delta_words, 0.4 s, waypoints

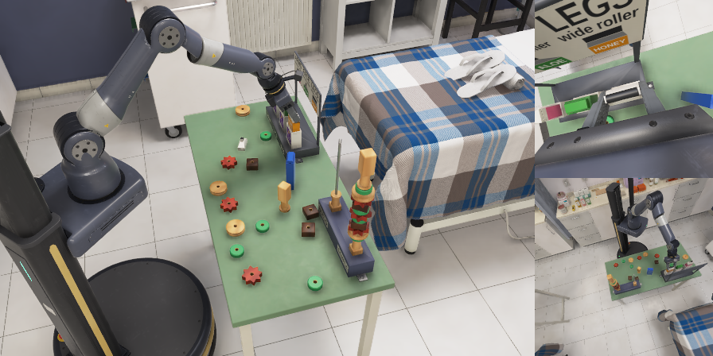R 46 1016 1355, 43 89 12, 26 0 -97, 50. Base. Camera 1934, -3 69 72, 100 4 0

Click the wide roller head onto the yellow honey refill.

R left 2 down 18 tipleft 1 close 10 B500500500
